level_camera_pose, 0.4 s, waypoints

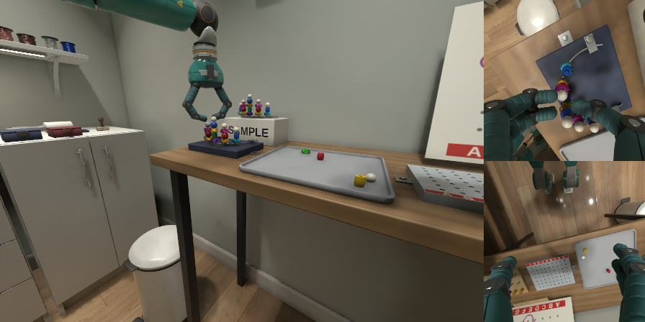R 169 -127 132, 0 100 0, -70 0 71, 126, tips 0 -75 146, 12 74 147, -12 74 147. L -89 34 502, 1 100 1, 89 -1 45, 16, tips 0 17 129, 12 -16 130, -12 -16 130. Base. Camera 917, 0 28 96, 100 0 0
R542468283500600500430500571126t500500500i500500500m500500500 L478509375501600501589499545016t500500500i500500500m500500500 B500500500

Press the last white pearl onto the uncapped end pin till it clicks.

L494501362501600501600499494016
